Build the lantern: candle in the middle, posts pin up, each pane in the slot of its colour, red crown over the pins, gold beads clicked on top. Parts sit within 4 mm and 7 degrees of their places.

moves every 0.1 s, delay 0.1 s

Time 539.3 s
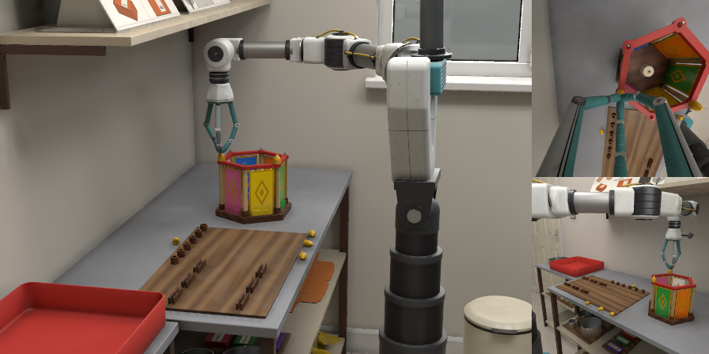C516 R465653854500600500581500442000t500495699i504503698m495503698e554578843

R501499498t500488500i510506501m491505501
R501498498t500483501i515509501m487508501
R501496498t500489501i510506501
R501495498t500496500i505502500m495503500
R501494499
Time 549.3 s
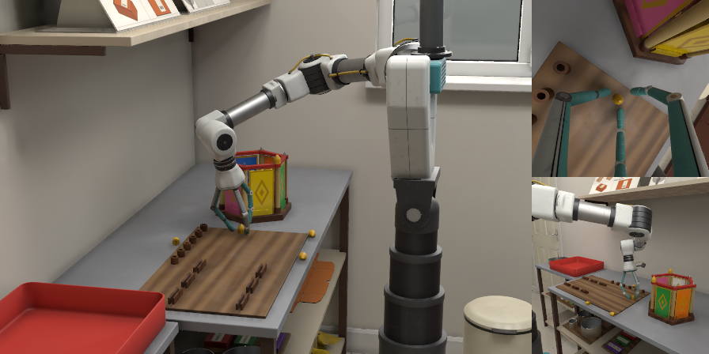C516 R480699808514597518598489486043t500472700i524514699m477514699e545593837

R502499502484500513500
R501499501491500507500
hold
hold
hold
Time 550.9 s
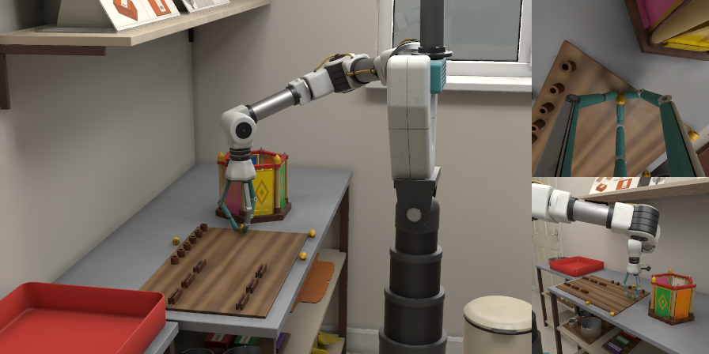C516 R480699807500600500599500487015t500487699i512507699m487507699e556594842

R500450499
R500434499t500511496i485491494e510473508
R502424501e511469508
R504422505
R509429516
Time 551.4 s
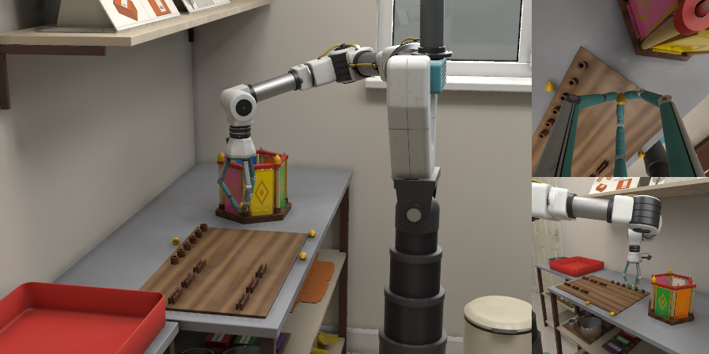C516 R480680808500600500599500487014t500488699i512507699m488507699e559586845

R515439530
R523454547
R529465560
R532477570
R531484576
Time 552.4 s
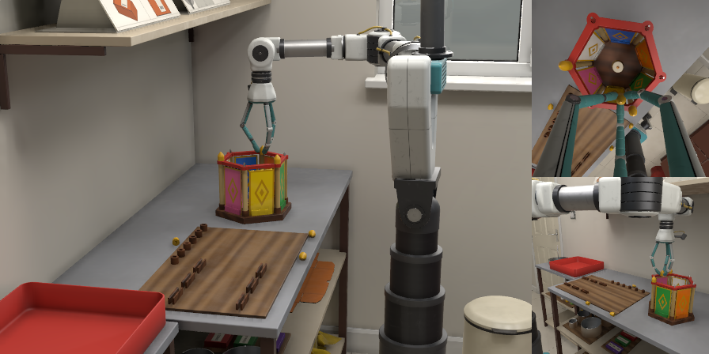C516 R496651857500600499599500487014t500488699i512507699m488507699e585577851

R497496575
R498503559
R499508541
R500508522
hold
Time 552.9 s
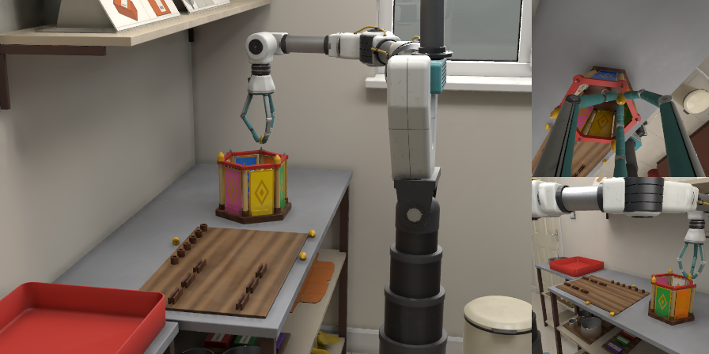C516 R495652882500600499599500487014t500488699i512507699m488507699e579577850

hold
Rm515493494
hold
hold
hold
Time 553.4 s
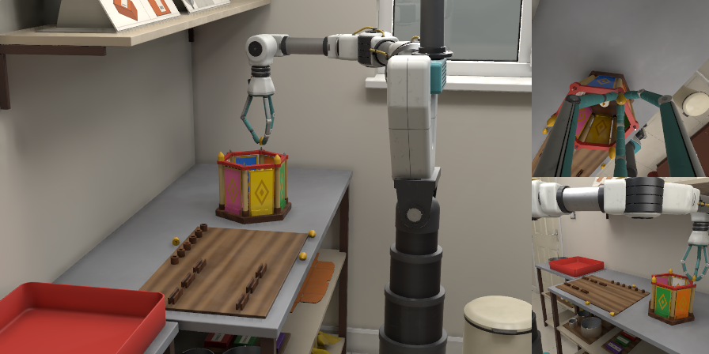C516 R495653885500600500599500487014t500488699i512507699m488507699e578577850

hold
R500497498
hold
hold
R501498498
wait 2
R501498498500500501500
R500498499500500503500
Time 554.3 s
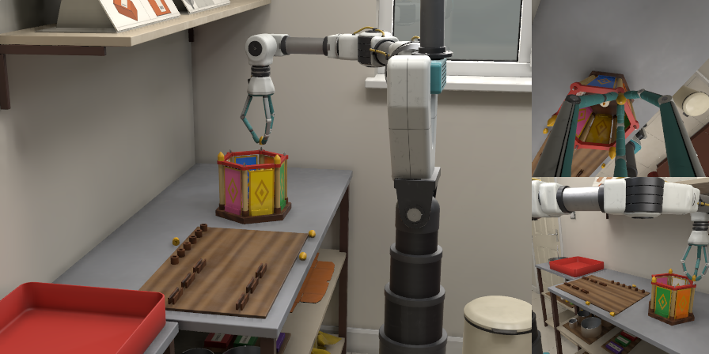C516 R495653885500600500599500487014t500488699i512507699m488507699e579577850

R499498499
R500499499500500503500
R500501498
R501503498
R501504498
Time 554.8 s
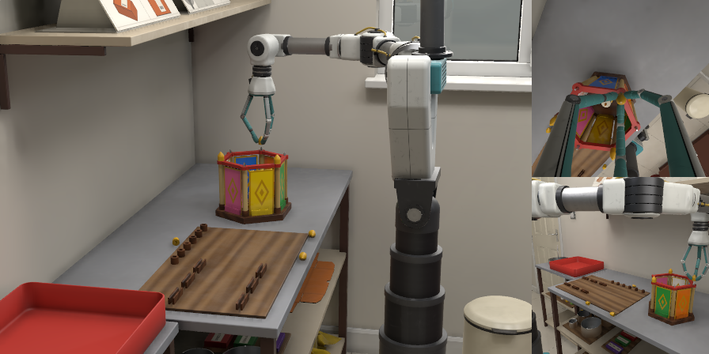C516 R494653885497600500599503487014t500488699i512507699m488507699e580578851

R501505499
R500505499
R500505498
R500506498
R501506498
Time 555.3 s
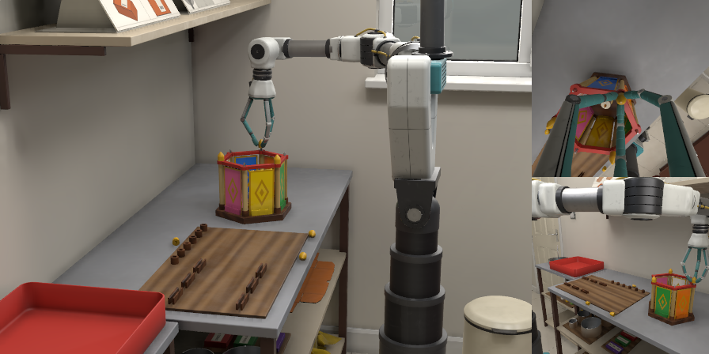C516 R494656885497600500599503487014t500488699i512507699m488507699e580578851

hold
hold
hold
Rt500508497i487494495m512493495
R501498498t500503499i495498498m505497498
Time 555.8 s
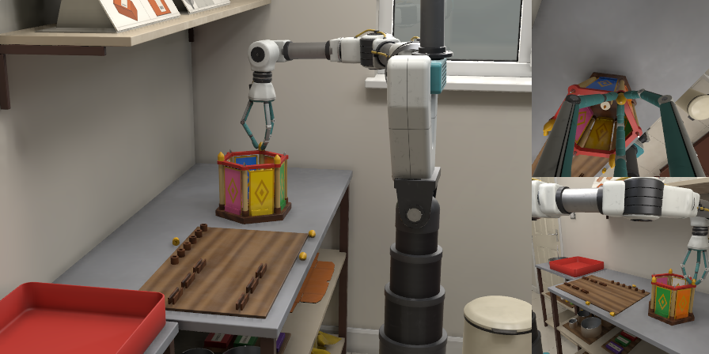C516 R494658885497600500599503487014t500488699i512507699m488507699e580579851

R501497498t500499500i501500500m499500500
Rt500499500i501500500m499501500
R501495499t500498500i501500500m499501500
R501492499t500498500i502501500m499501500
R501485499500500498500t500497500i503502500m498502500
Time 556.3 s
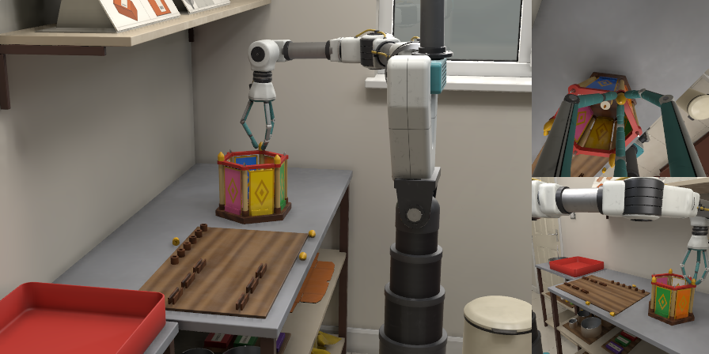C516 R494657885497600500599503487018t500486699i514508699m486508699e580579851

R502480498500500497500t500497500i502501500m498501500
R501482498500500497500t500497500
Ri501500500m499500500
Rt500498500m499500500
hold
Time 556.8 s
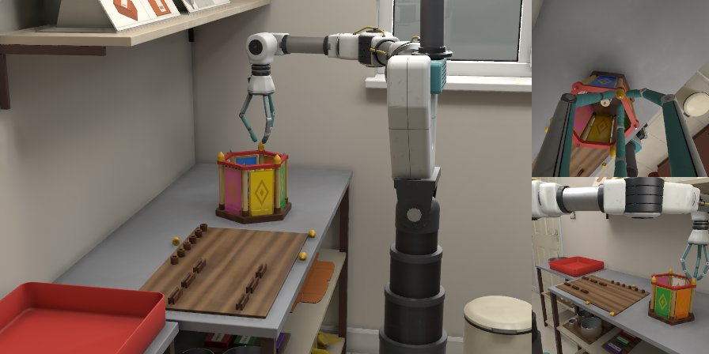C516 R495652885499600500599501487025t500481699i517509699m484510699e579577850

hold
hold
Rt500517499i483491497m516490497
hold
Rt500514499
Rt500505499
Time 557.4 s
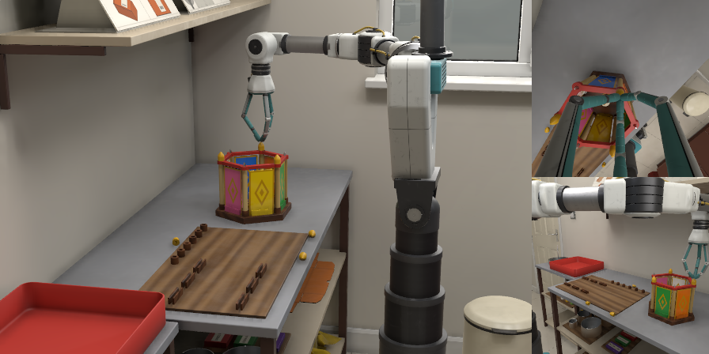C516 R495652885500600500599500487000t500494699i505503698m495503698e578577850

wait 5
R501504498
R501509498
R501514499
R501515499t500504499i495497498m505497498
R502516499500500499500t500507498i492495497m509496497
R501514500t500509497i488492495m513494495
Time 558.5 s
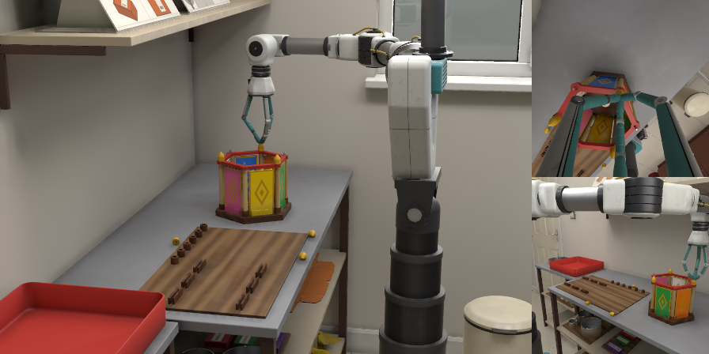C516 R495653884499600500599501487000t500495698i505503697m495502697e578578850

R502507501t500512497i484489494m517492494
R502499501t500515496i480487492m521489492
R502498501t500517495i480486492m522488491
R502499500t500518493i479485489m523486489
Rt500502498i496498498m503497498
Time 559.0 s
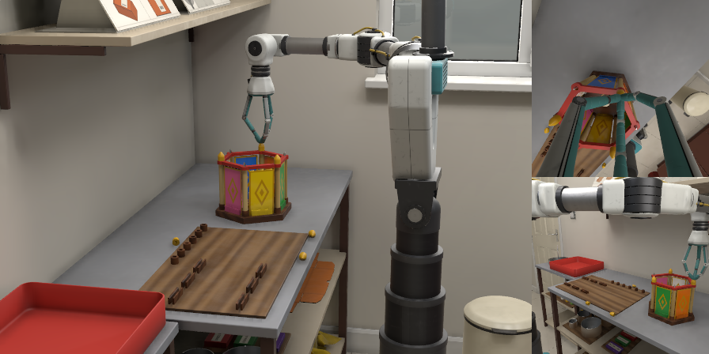C516 R495653885500600500599500487000t500497699i504502698m497503698e578578850

hold
hold
hold
R501499498t500492501i506504501m492504502
Rt500486501i511507501m488507502
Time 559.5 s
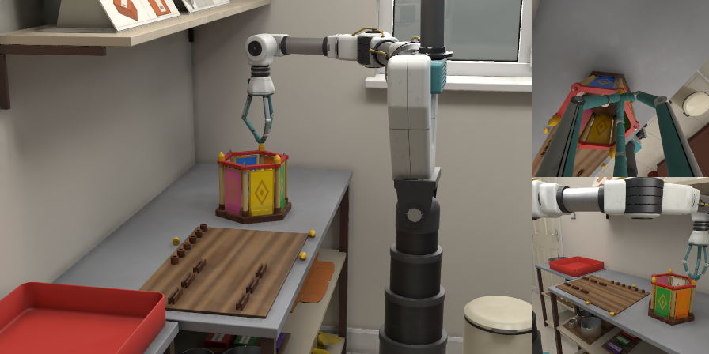C516 R495653885500600500599500487000t500495699i506503698m496503698e578578850

R501498498t500480501i515509501m484510502
R501496498i512507500m488507500
R501494498m493504500
R501492498e496495500
R502486498
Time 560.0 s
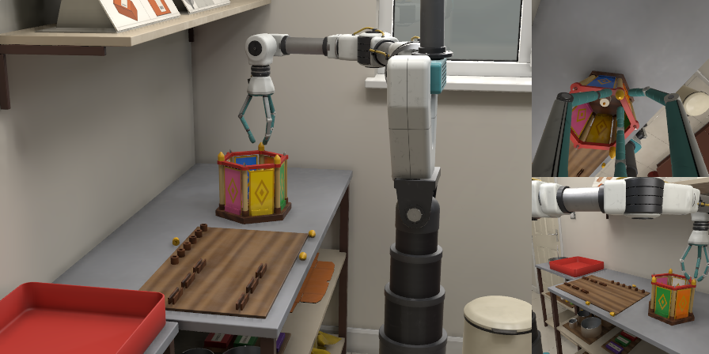C516 R495653885500600500599500487037t500474700i522512699m479512699e578578850

R504481495
R512481486500502501500
R523487475500503502500
R537497462501506503500
R548506450501507504500
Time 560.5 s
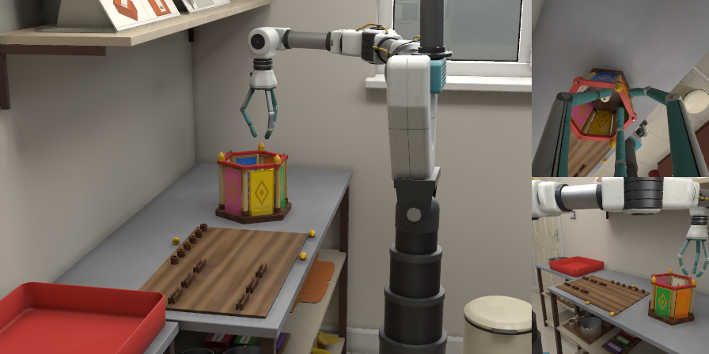C516 R499647880499600500599501485039t500474700i522513699m478513699e588575851

R552514440500508504500
R551519433499509504500
R542521427499509504500
R534522423499509504500
R523521419498509504500
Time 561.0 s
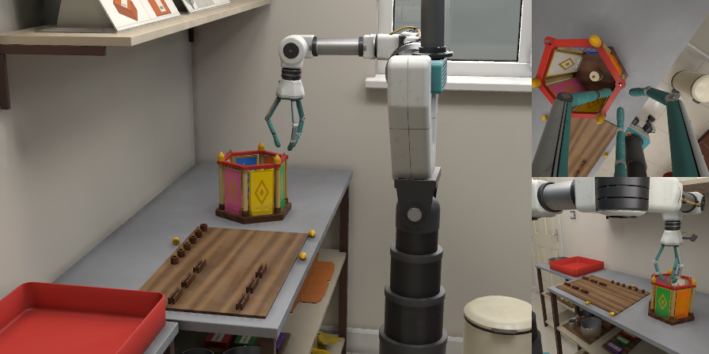C516 R516653859493600502597507475039t500474700i522513699m478513699e610577850

R515522417498509504500
R508521417498509504500
R502521419498509504500
R492521427498508505500
R480521435498508505500
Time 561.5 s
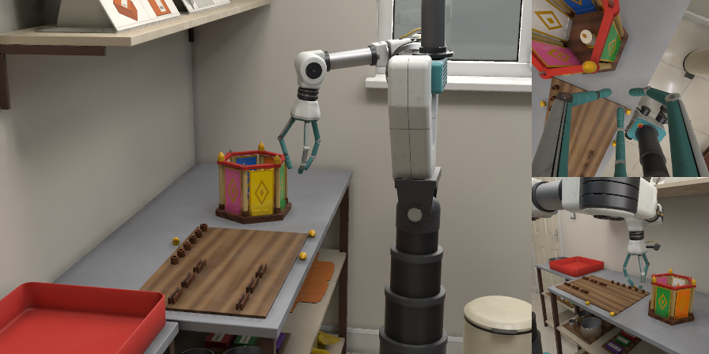C516 R522663824487599502591513462039t500474700i522513699m478513699e613579849

R468521438499508505500e443504508
R460521436499509504500e427505506
R457520431499509504500
R460519428499508504500
R466519424498508505500
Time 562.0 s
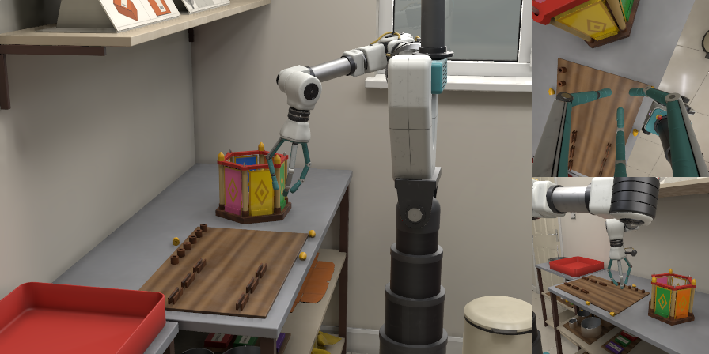C516 R508672798481598503585518451039t500474700i522513699m478513699e583581851

R473519422498507505500
R482520425498506504500e427520477
R491520432499505503500e436520475
R504518445499504502500e454517479
R519516457499503502500
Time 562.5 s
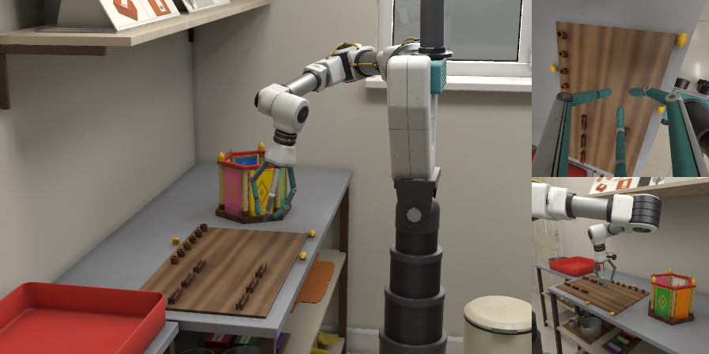C516 R498679771477597503580521444039t500474700i522513699m478513699e557588844

R540516467
R556517474500502502500
R563518480e508523500
R559519485500502501500e510522500
R542521489e508520499
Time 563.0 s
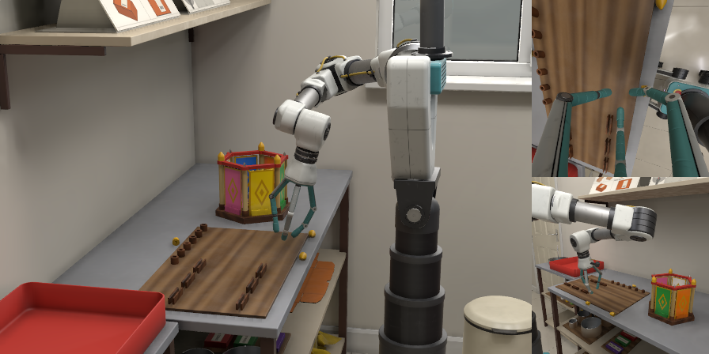C516 R513687757475597503578522441039t500474700i522513699m478513699e550596839

R525522492e506517499
R511517495e504511500
R504509497500500500500e504504501
hold
hold
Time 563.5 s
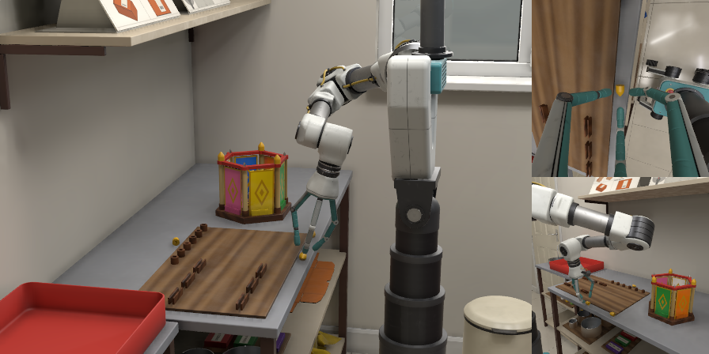C516 R524694754474597503577522440039t500474700i522513699m478513699e551603838

hold
hold
hold
hold
R500500500
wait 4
R498510498
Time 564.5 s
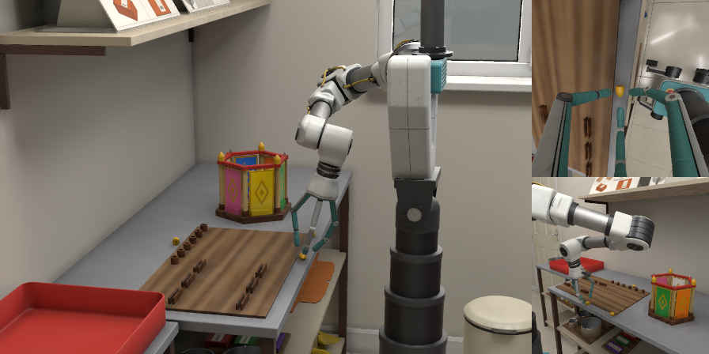C516 R524695755474597503577522440039t500474700i522513699m478513699e551603838

R495519498
R495520498
hold
hold
hold
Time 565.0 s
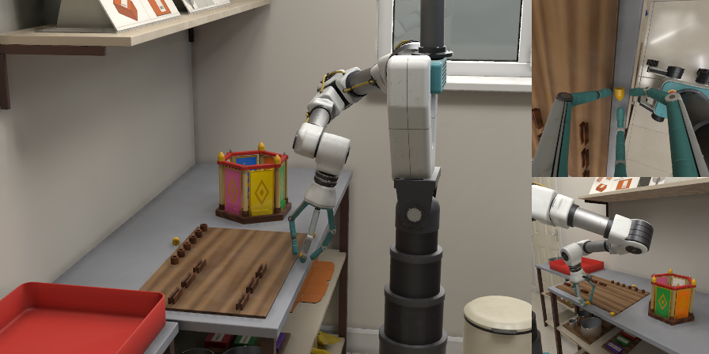C516 R522700754475597503577522440039t500474700i522513699m478513699e551606837

hold
Rt500511500i491495501
hold
Rt500508500
hold
Rt500502500i497498499
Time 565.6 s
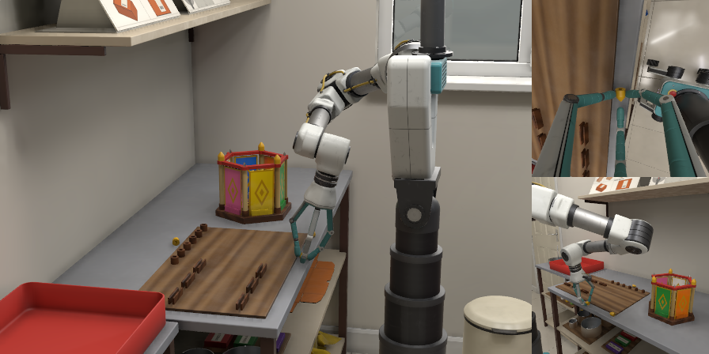C516 R522700754474597503577522440026t500484700i515509700m478513699e551606837

Rt500503499i496497498
Rt500504499i495496498
Ri495495497
Rt500504499
Ri496494498
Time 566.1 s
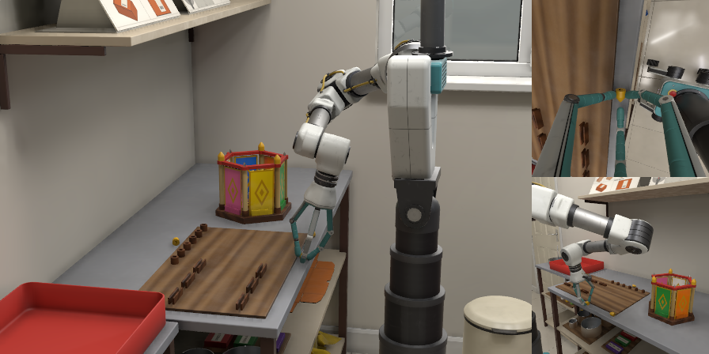C516 R522700754474597503577522440024t500485700i513508699m478513699e551606837

hold
hold
R500490499
R498483500500499499500
R490478504500495497500e501477508
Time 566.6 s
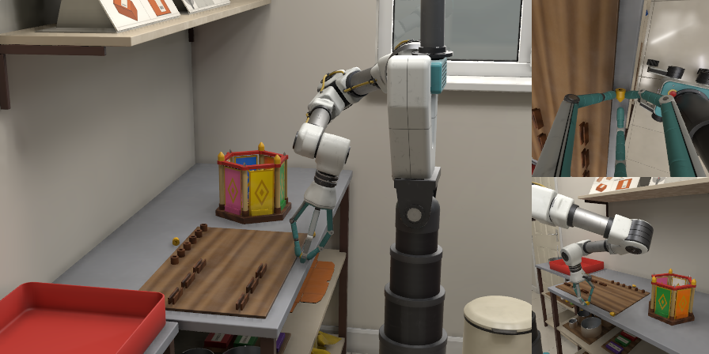C516 R522700754474597503577522440024t500485700i513508699m478513699e551606837

R482481509500491493500
R476485516500486489500
R476488521499483486500
R485491524498480484500
R496493525497477483500
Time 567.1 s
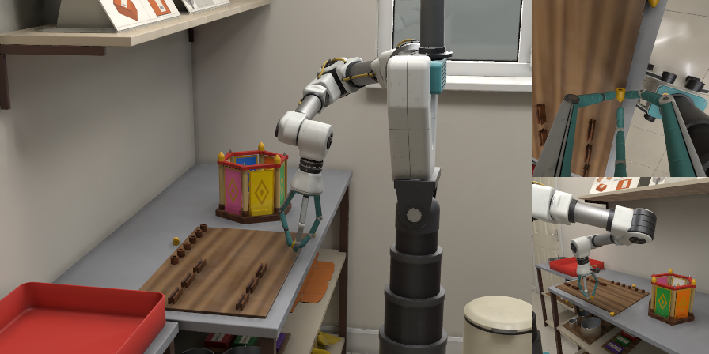C516 R515693760487599500588512453024t500485700i513508699m478513699e552594841

R498495528495474481500
R492497532493470479500
R483498539489466476500
R476500544485462474500
R473501547480459473500
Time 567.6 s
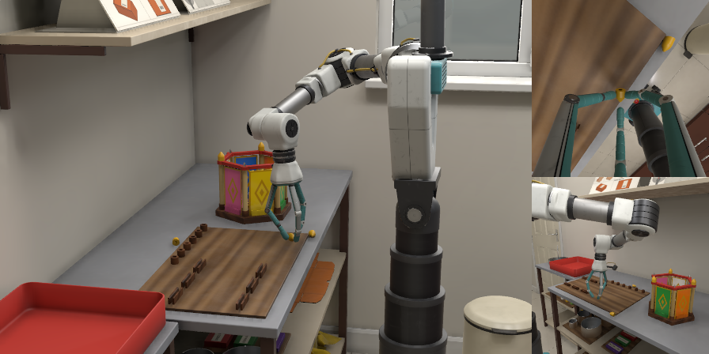C516 R514692773517598492598482491024t500485700i513508699m478513699e554591842

R472503549475459473500
R472504548472461474500
R474504546470464475500
R476503541470469479500
R480503535473475482500
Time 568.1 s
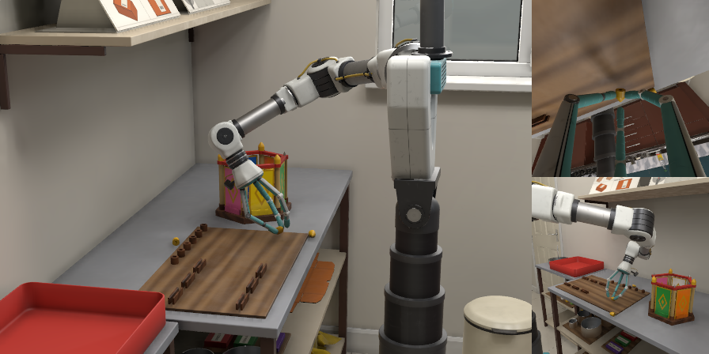C516 R505692792560578481574456552024t500485700i513508699m478513699e537600830

R487506525480483488500
R493511513
R499513505
R500511501
R499508501
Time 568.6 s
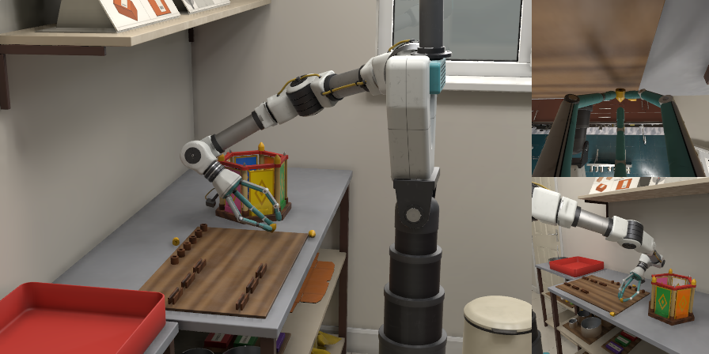C516 R502695800573564477556462573024t500485700i513508699m478513699e528606820

R496505500
R496503500
hold
hold
hold
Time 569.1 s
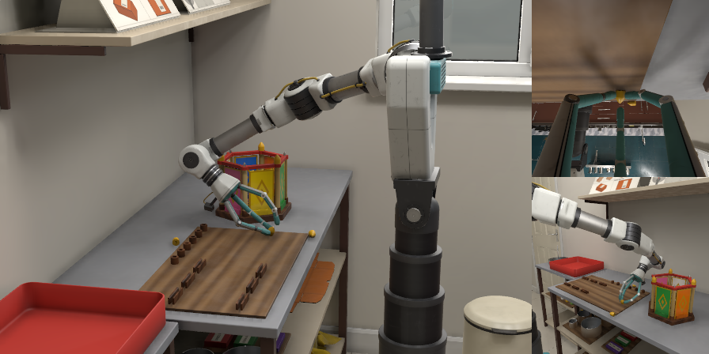C516 R500697800573564478556461573024t500485700i512508699m478513699e527608818

R500499499t500499500i501499501
R499499500t500499500i501500500
Rt500501500i500499500
R500499499500500501500t500499500i500500499m499501500
R502498499502500509500i501501500m498501500
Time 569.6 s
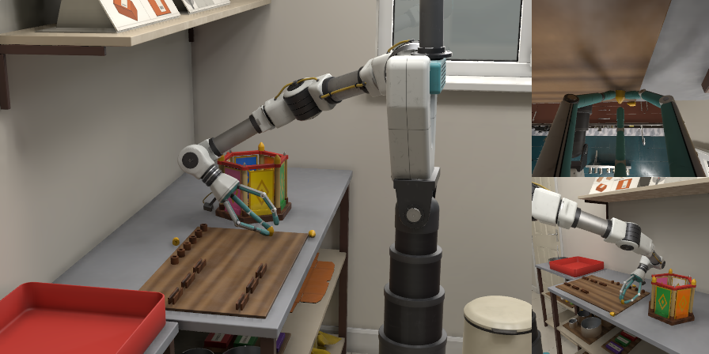C516 R500697801573564478556461573025t500484700i513509699m478513699e526608817

R504496498505500517500t500497500i502501500m497502500
R506494499508500525500t500496500i504502500m496502500
R507494497509500529500t500490500i509504500m494503500
R506495497509500531500m496502500e551468544
R507496496509500531500i506502501m499500500
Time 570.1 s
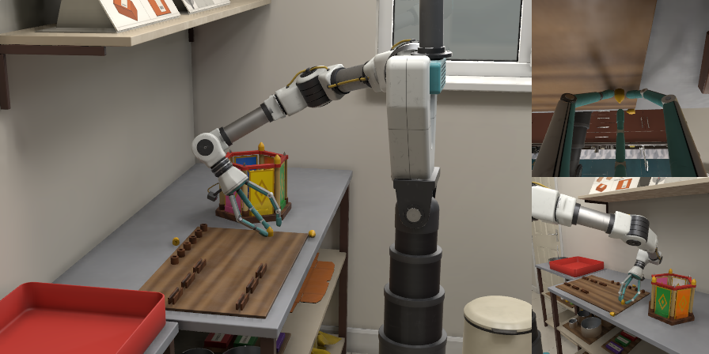C516 R500698801557581483564470571036t500478700i517511699m473516700e538600831

R507497495509500531500m502499500
R508498495508500531500m504498500
R507499495508500530500m504498500
R506499496507500527500
R504499496505500519500
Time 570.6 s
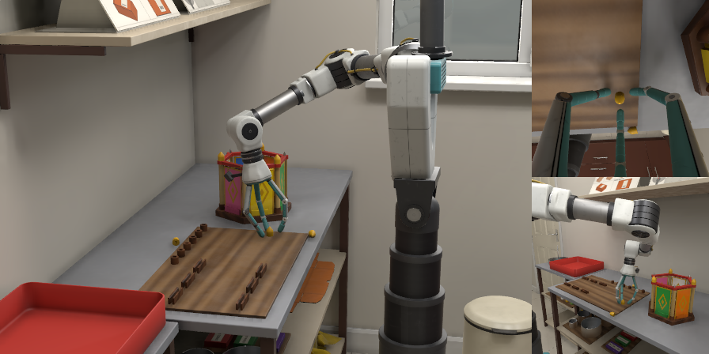C516 R500699801513599497573493568043t500472700i523514700m475514700e562590845

hold
R501499498501500504500
hold
hold
hold
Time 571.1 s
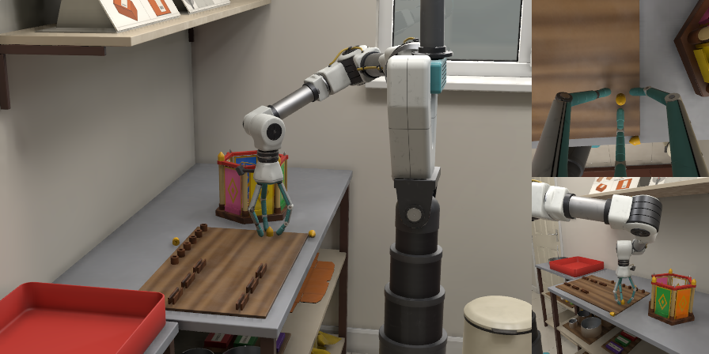C516 R500699801500600500573500568042t500472700i523514700m476514700e566589847

R502499499t500506500i494497500m505497500
R503499499t500512500i490494500m510494500
R504499499t500513500i489493500m510494500
Rt500511500i495497500m510494500
Ri495497500m505497500
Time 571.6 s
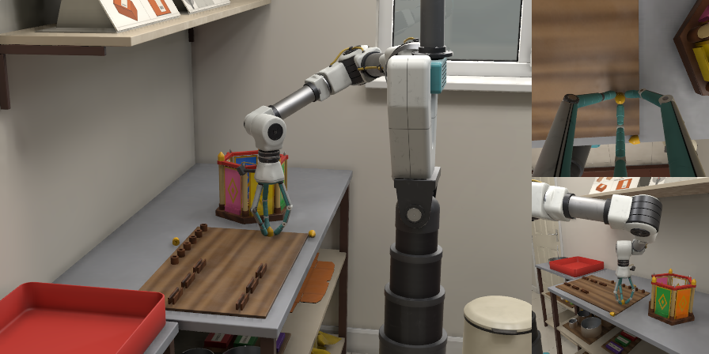C516 R500699801500600500573500568018t500485700i513507700m485508700e567589847

Rt500503499i496498499m502498499
Rt500506497i489494496m508495496
R500497499t500511495i484491493m514492494
R500485499i485491494
R500470499t500508497i488493495m511494496
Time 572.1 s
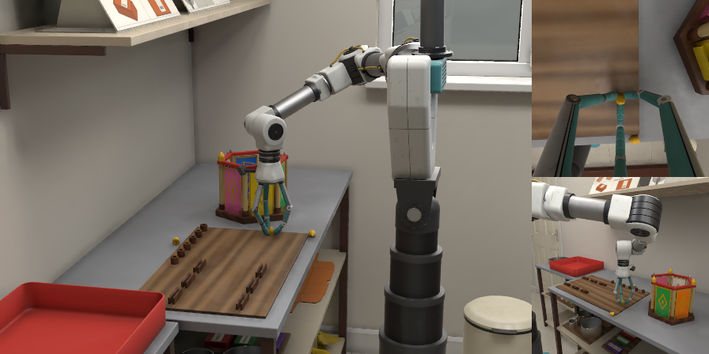C516 R501699801500600500573500568014t500488699i512507700m487508699e567589847

R500448499
R501432499
R501422502e518474506
R500422508i488492495m512493495e518474505
R498430522t500510497i486491494m514492494e521475505
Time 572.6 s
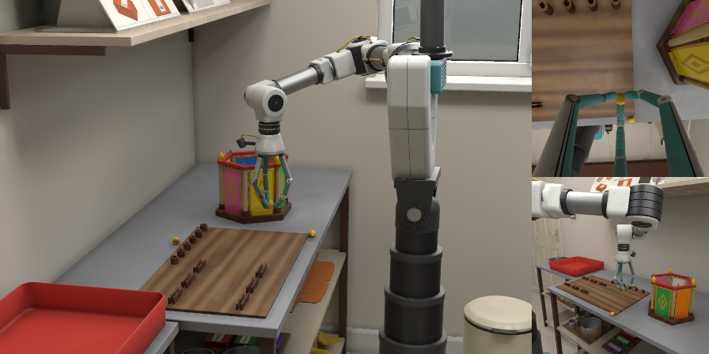C516 R500673802499600500573501568014t500487699i512507700m487508699e573580849

R496440537t500511497i485491494m515492494e523483504
R493455556t500510497i486492494m513493495e525490504
R491467570t500508497i488493495m510494496e525494504
R487478579e516496502
R484485583
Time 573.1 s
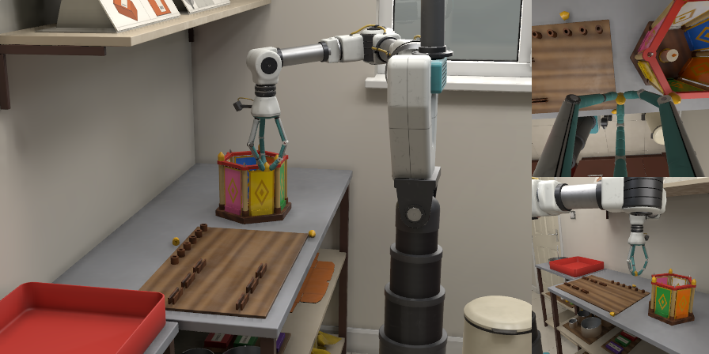C516 R498656820500600499573500568014t500487699i512507699m487508699e580575851

R477488583t500508498m511494496
R471490581
R464490578t500510497i486492494m513493495
R458491574t500511496i485491493m515492494
R456493570t500512496i484491493m516492494
